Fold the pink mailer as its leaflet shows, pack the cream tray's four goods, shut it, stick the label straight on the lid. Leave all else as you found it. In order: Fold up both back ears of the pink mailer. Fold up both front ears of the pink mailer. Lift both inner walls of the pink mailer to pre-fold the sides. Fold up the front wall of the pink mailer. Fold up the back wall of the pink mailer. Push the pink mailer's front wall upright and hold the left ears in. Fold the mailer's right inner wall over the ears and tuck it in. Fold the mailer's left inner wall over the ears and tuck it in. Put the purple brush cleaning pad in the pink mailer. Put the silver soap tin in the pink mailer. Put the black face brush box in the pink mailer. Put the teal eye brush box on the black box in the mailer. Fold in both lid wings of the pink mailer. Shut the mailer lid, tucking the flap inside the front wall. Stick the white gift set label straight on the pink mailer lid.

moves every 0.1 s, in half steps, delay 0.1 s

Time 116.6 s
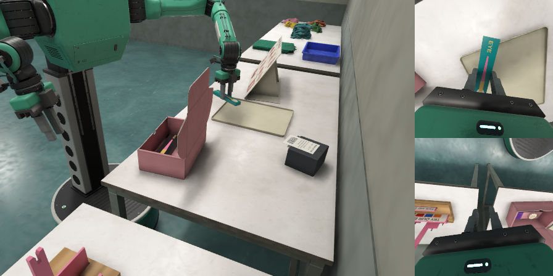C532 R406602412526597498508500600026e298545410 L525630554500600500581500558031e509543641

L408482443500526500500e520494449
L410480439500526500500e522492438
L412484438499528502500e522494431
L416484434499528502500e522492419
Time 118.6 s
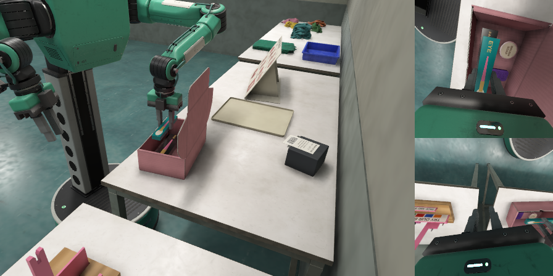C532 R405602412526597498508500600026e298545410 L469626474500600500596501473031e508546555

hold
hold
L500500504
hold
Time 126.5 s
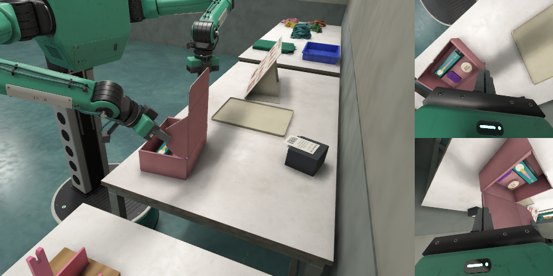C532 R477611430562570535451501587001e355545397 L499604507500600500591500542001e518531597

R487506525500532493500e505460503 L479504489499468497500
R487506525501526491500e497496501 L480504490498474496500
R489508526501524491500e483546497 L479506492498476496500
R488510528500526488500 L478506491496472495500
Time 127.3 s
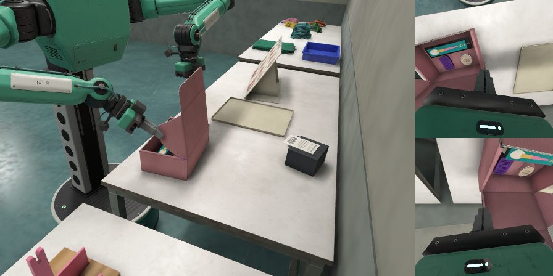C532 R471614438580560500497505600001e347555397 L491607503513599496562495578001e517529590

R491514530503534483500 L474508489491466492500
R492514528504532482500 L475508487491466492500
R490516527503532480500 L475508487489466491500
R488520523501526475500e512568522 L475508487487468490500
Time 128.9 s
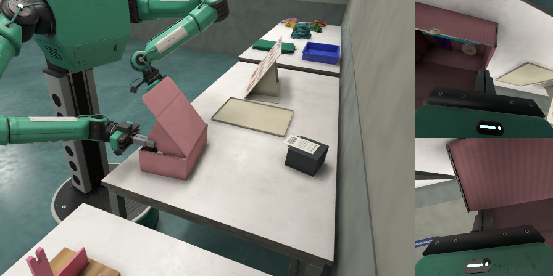C532 R464626445595505470530497595001e341594409 L476621501561577483524503597001e509534557

L499498502
L496492502
L473466509500502496500
L452438520e486464482
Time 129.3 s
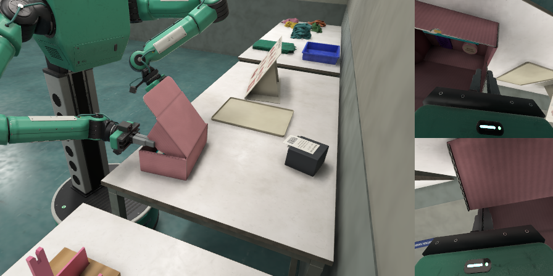C532 R464626446595506471530497595001e341593409 L475620501562576483524502597014e508534556

L467442553
L503464586500500500540
L526482601502502501540e531478586
L527480590503506502540e528470588
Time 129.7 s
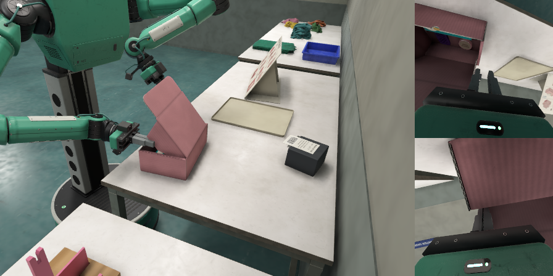C532 R464626446595506471529497596001e341593409 L471610513563576482525502597029e509528560

L519470552507516504530e516458581
L516460517513526506500
L514454497515532507500
L512454491515534510500
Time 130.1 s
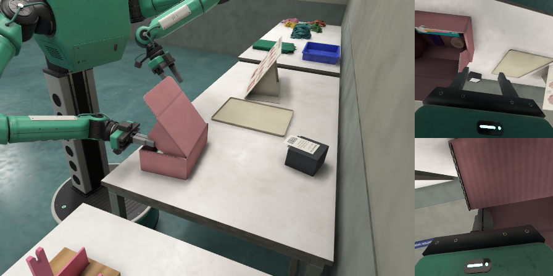C532 R465626446595507471529497596001e341593409 L475604522558579479538497592070e513520577

L511454490515534510500
L512452491516534508500
L511454490516534508500
L511456490515534510500e488466556
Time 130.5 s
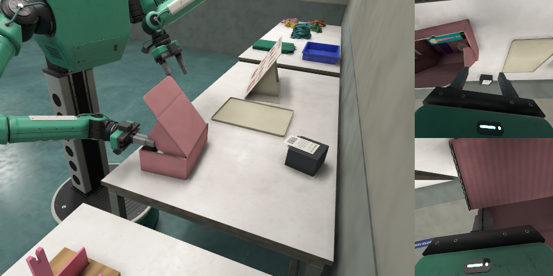C532 R464626446596507471529497596001e341593409 L478594520547585475560490579070e512510591

L508460486515534510500
L506466483516534508500
L503474476516534508500
L504480472515534510500
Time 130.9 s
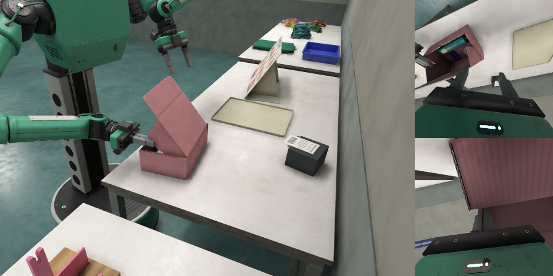C532 R464626446595507471529497596001e341593409 L480587516535590475578486561070e510504601

L501488465515534510500
L498496461515534510500
L496500457516536508500
L495504455516534508500
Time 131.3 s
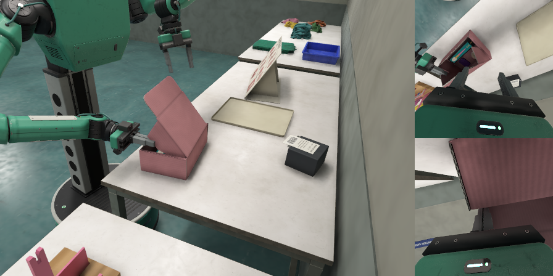C532 R464626446595507471529498596001e341593409 L480584508523595479591487538070e510504599

L494506454515534510500e501510449
L496506453514534508500
L495504455514534508500
L495504455514534508500
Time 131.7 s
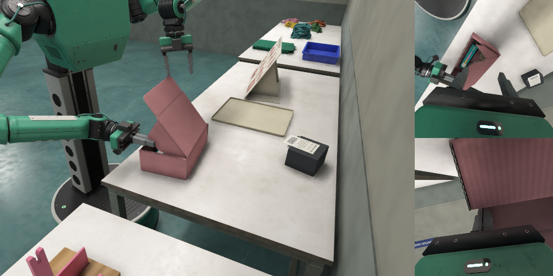C532 R464626446595507471529498596001e341593409 L479586498512598485599490513070e510506589

L496506453516534508500
L497508451515534507500
L496508453515534507500
L499506457512532507500
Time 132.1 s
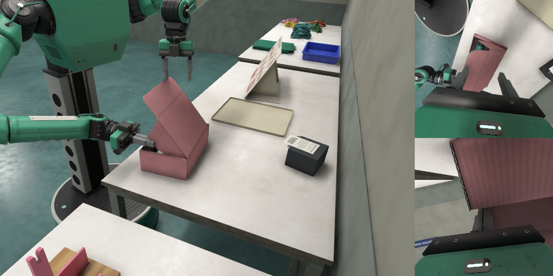C532 R465626446595506470530498595001e341593409 L478587488503600495599496487070e510510577

L498502473508522505500
hold
hold
hold
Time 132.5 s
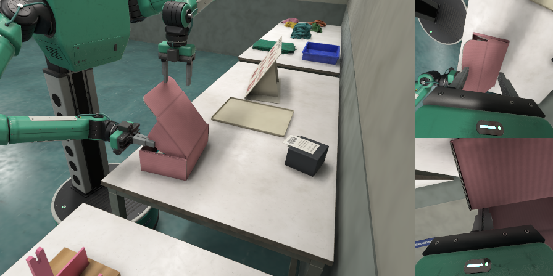C532 R465626446595506471530498595001e341593409 L478588483499600500597501474070e509514569

hold
hold
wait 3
L486522515500502500500e502504501
L474550526500504500500e504514500
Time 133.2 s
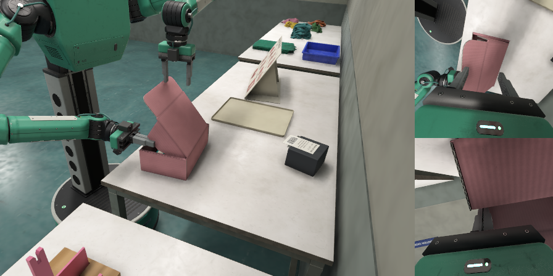C532 R464626446595507471530498596001e341593409 L478587483500600500597500474070e509514569

L471566527500504500500
L478574520
L496578510
L512578503501502498500e504542482
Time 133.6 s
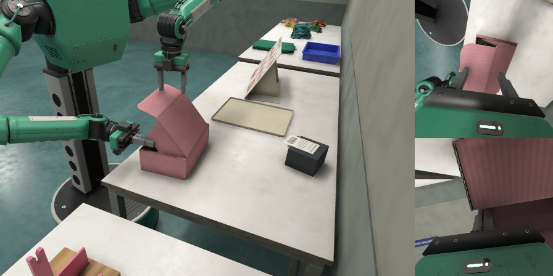C532 R464626446595506471529499596001e341593409 L473599487499600500596501473070e510518569

L531572496e503540483
L539562494e505538492
L530546497
hold
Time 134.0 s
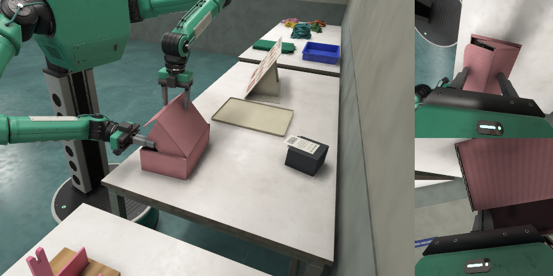C532 R464627446595507471529499596002e341593409 L478612485500600500596500472070e511525567

L502512504500500500497
L500508504502500501509
hold
hold
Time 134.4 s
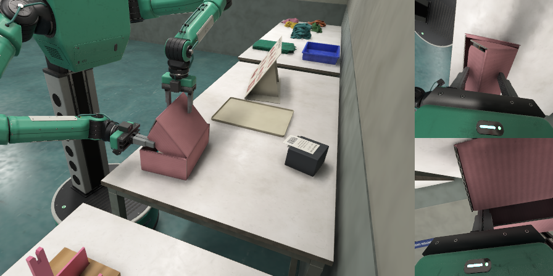C532 R464627446595508471530499596001e341593409 L480615485500600500596500472070e511527566

hold
hold
R496496502502500497513
R490494505
R454496516 L498504503500500500490
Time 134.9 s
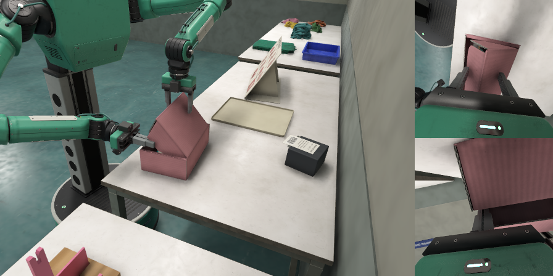C532 R464626446595507471530498595012e341593409 L480615485500600500596500472070e511527566

R422494520
R428488491e440464491 L498504503499500502508
R455480451e448446484 L498504503500500500500
R476478429e454442483 L495516504497500486500
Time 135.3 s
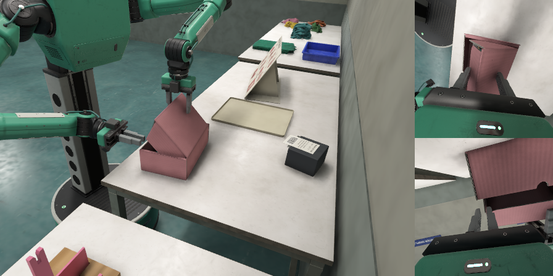C532 R452625447595507471530497595014e331590408 L479615485500600500596500472069e511527566

R479482423 L492528505492500471500
R478480425 L487536506488500462500
R478478430 L485538505488500459500
R484486457499500502500 L485540505489500460500
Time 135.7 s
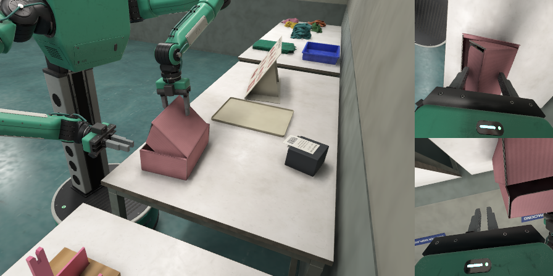C532 R448621431595507471529497596014e321578406 L478620486517598495594482472070e509524562

L487536506490500468500
R500498500 L489528507496500491500e490510475
L489518507506500518500
L491512506510500532500
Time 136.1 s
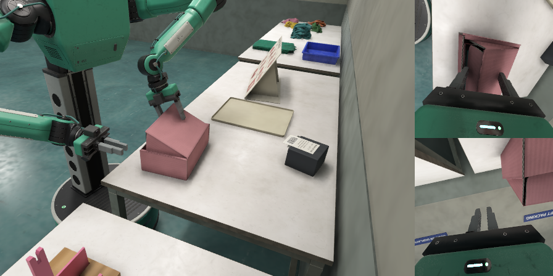C532 R446619425595507471529498596014e318574405 L475627486537592489589461474070e504525552

L491512506510500537500
L494512506510500537500
L495514504510500537500
L497518505510500537500
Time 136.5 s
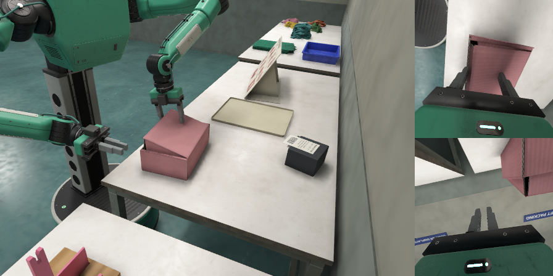C532 R446619425595507471529498596014e318574405 L473629487515599496595484472070e508529558

L498518503509500534500
L498518503507500523500e506532509
L498520503
hold
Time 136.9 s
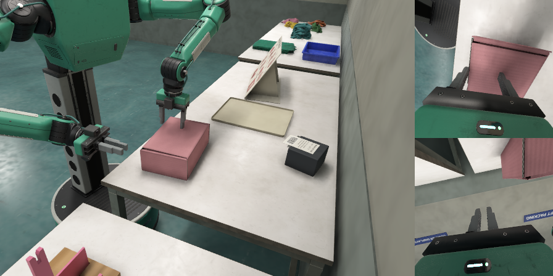C532 R446619425595508471529498596014e318574405 L473632487494600501596506471070e511537562

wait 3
R501498503
hold
R500496504
hold
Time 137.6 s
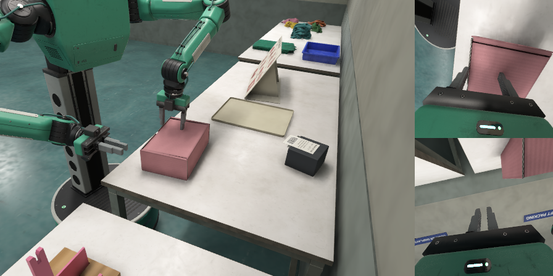C532 R446619425595507471529498596014e318574405 L473633487494600502596506471070e511537562

hold
hold
R506478499495492511500 L505468503500500500460
R511458497491484525494 L517434503498500496500
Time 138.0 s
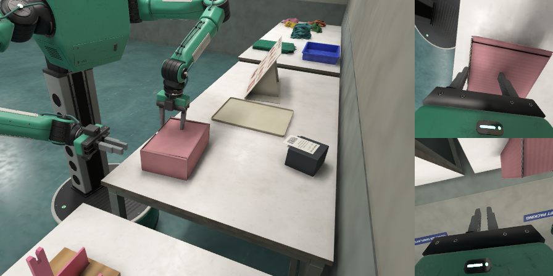C532 R446619425595508471529498596014e318574405 L473632487494600502596506471070e511537562

R517450499490480531500 L552440500492504486500e505456526
R520462505492480532500 L586480502488506474500e504470524
R534476507492480532500 L606504500485508467500e506480525
R546488510490478531500 L612508499482508465500e506486525
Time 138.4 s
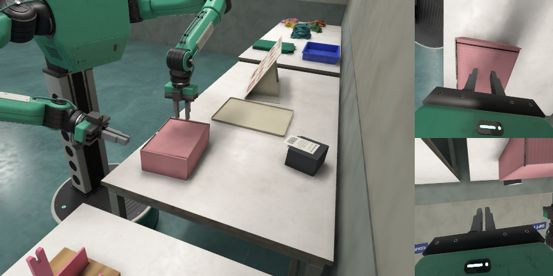C532 R450611425595528483515510598007e316564403 L486624487508600496595491469030e512529567

R554496512490480531500 L610506498482508465500
R556500512489480533500 L612504499483508463500
R556502516491480534500e593440475 L609502499483508463500
R555504513492480532500e604424480 L609502499483508463500
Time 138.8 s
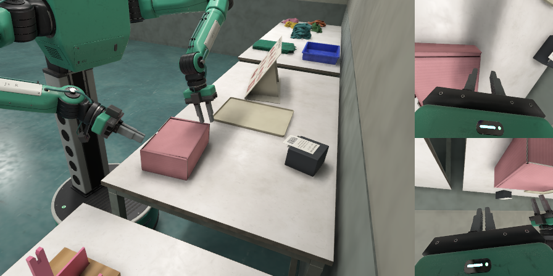C532 R461610427588548494496518598007e328556399 L509626486532593482587464466030e513527573

R554504512490480531500e605416490 L606502500483508463500e516540536
R554502512489480533500 L606502500483508463500
R554500512489480533500 L609502502483508463500
R553500509490482531500e612420518 L606502500482510465500e510550532
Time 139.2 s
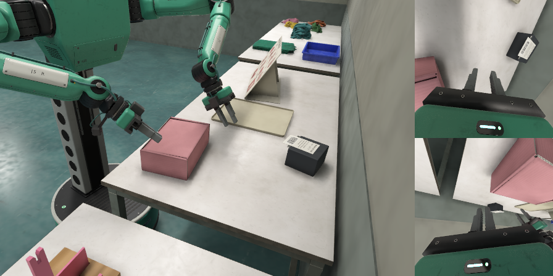C532 R473611429574567502477522595007e349539396 L532626485553579469572439467030e516533580

R551500508490482531500e601450520 L604500499482508465500e509566539
R552500511491480534500e593480520 L604500499483508463500
R552500511491480534500e592500522 L604500499483508463500
R549502512492480532500 L603500498483508463500
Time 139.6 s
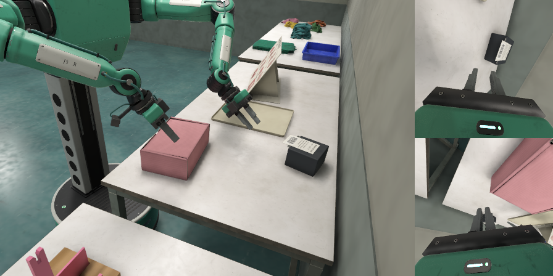C532 R484612430556582506459522589007e370527400 L554627484568560457553420471030e518543587

R549500512490480531500 L603498501481508462500
R550500510490480531500 L596498501482508465500
R550500510490480531500 L562500503488506478500
R550498507490480531500
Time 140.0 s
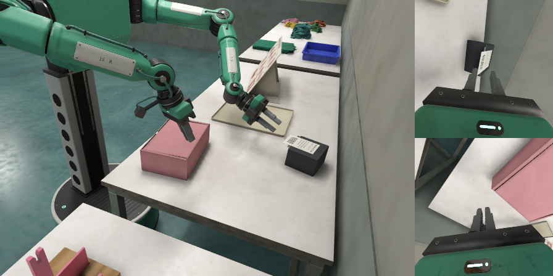C532 R495612432535594507442516580007e388527406 L574627484577536447530407480030e518555590

R548498506490480531500
R548496506490480531500
R548496506490480531500
R546498505489482529500
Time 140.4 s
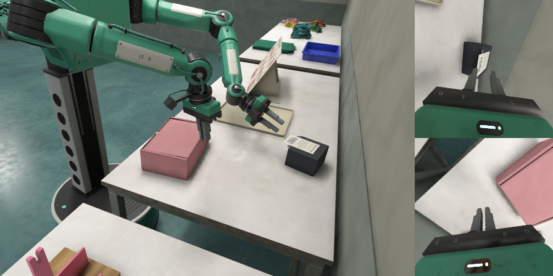C532 R506612434511599504428506569007e408530417 L575627484577535446529406480030e518557591

R528498504491488518500
R508498503496496507500
L496496500501500498500
hold
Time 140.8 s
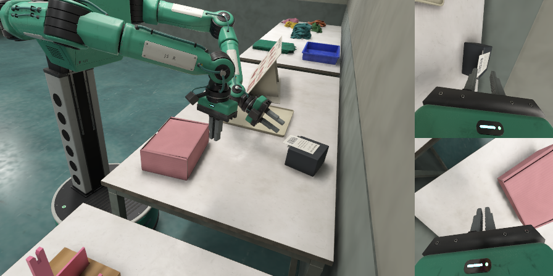C532 R511612435500600500423500564007e420533428 L576627484577535446529406481030e518557591

hold
hold
R497498498 L498498499
hold
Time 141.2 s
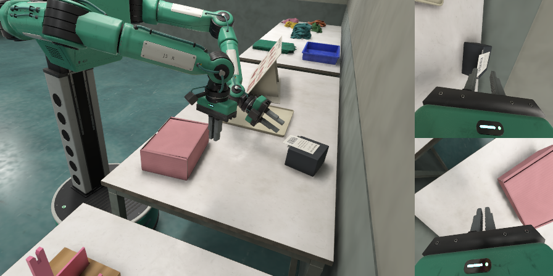C532 R511612434500600500423500564007e420533428 L576627484577534447528406480030e518557591

hold
hold
hold
L508514491492502490500
L520532479485506479500e486566470
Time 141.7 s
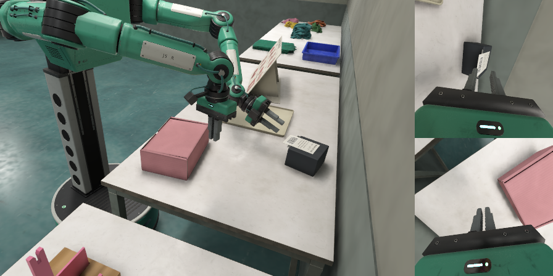C532 R511612434500600500423500564007e420533428 L575627484577534447528406480030e518557591

R497500501e507502507 L529544469485506479500
L537530464489504484488
L526516474494502491500
L512506489498502496482
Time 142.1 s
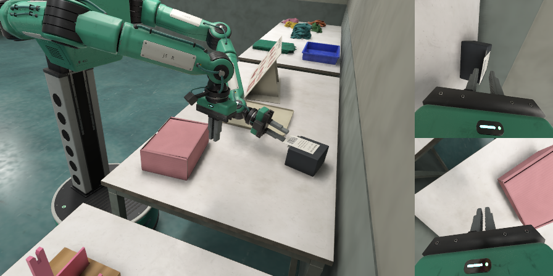C532 R511612434500600500423500564007e420532428 L582634478579519442516402489018e514569583

L505498496
hold
hold
hold
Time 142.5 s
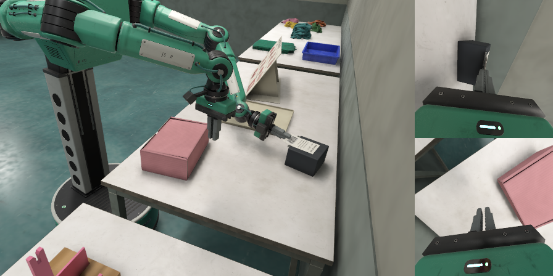C532 R510612434500600500423500564007e420532428 L584634477579516441513401490000e513572581

hold
hold
L492486505
L485464509
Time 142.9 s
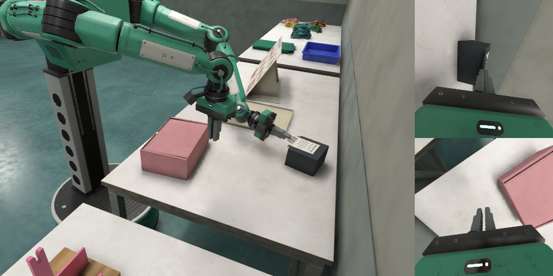C532 R511612434500600500423500564007e420532428 L584634477579516441513401491000e513572581

L474430519
L467408527e520436543
L460404530e517432544
L460416527
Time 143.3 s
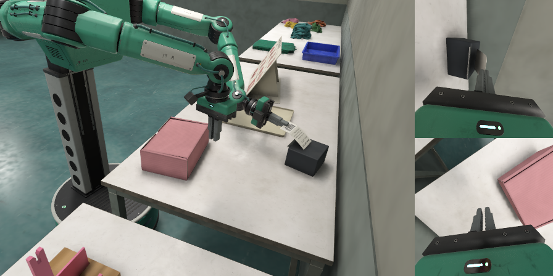C532 R511612434500600500423500564007e420532428 L579620481579517441514401490000e517563589

L474450519
L489480507
hold
hold
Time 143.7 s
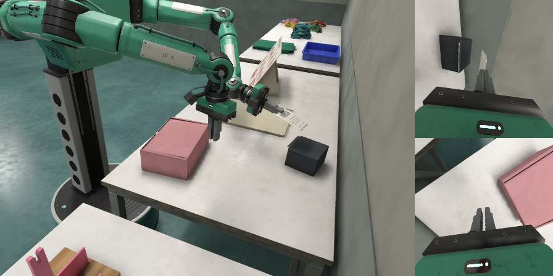C532 R511612434500600500423500564007e420532428 L574611484579518441514402489000e518555596

hold
hold
L497496501
L496496500
